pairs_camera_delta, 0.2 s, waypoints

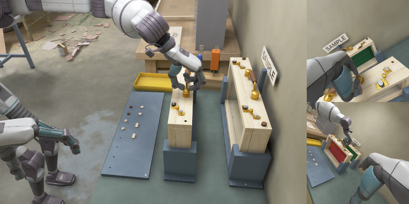R -253 133 564, 33 67 67, 88 -48 4, 119, tips 21 -14 152, 30 130 154, 6 130 155. L 122 -46 874, 5 79 61, -99 -3 13, 3, tips 24 -41 134, 26 -76 135, 9 -54 93. Base. Camera 783, -6 -78 -62

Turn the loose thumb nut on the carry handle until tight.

R: position x=+0 y=+1 z=+0 thumb thumb_x=+0 thumb_y=+0 thumb_z=+0 | L: position x=-2 y=+0 z=-1 rotation rx=-1.3 ry=-20.6 rz=-16.6 grip=+1 thumb thumb_x=+1 thumb_y=+0 thumb_z=+0 index index_x=+0 index_y=+0 index_z=+0 middle middle_x=+0 middle_y=+0 middle_z=+0 | base forward=+0 left=+0 turn_left=+0.0
